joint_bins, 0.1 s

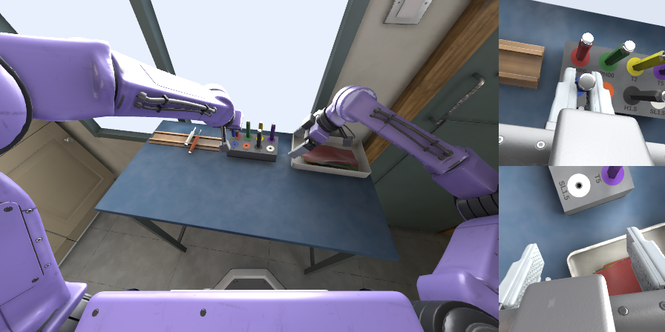R joints 89 57 102 104 -55 -86 -1, 545 -163 109, 23 44 -87, 94 -32 9, 93. L joints 154 -4 24 101 -37 -24 54, 603 59 134, 61 -10 -79, -17 -99 0, 15. Torso joints 609. Base. Head 0 52. Camera 125 0 518, 62 0 -79, 0 -100 0

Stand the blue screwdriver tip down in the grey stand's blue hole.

128 128 128 128 128 128 128 251 128 128 128 128 128 129 128 1 128 128 128 128 128 128
